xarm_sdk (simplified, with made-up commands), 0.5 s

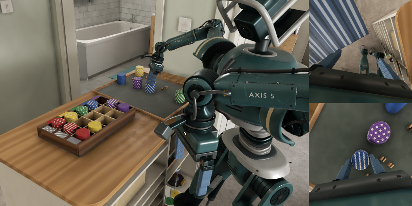R 170 -663 70, 24 -1 -97, -6 -100 0, 54. L 370 259 252, 0 0 -100, 0 -100 0, 110. Base. Camera 609 661 659, -30 -84 -46, -95 31 6
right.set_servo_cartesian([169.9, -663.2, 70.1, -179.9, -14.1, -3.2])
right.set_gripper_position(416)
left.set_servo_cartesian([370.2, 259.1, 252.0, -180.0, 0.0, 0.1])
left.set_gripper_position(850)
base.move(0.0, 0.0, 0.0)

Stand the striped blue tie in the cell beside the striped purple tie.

right.set_servo_cartesian([185.5, -651.3, 148.0, -180.0, -14.2, -3.2])
right.set_gripper_position(370)
left.set_servo_cartesian([370.2, 259.2, 252.0, -180.0, 0.0, 0.1])
